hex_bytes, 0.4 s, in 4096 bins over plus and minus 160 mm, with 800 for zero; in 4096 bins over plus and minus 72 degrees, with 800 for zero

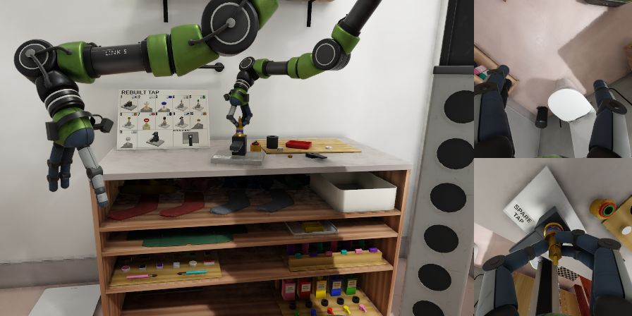R 11 208 1346, 1 100 2, 65 -2 76, 8, tips 0 -14 129, 12 11 131, -12 13 131. L -293 215 595, 0 100 0, 81 0 -58, 126, tips 0 75 145, 12 -74 147, -12 -74 147. Base. Camera 344, 0 24 97, 100 -1 0

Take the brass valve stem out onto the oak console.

7FD7FE779800800800FFF8007FF80B800800800800800800800800800800800800000800800800800800800800800800800800800
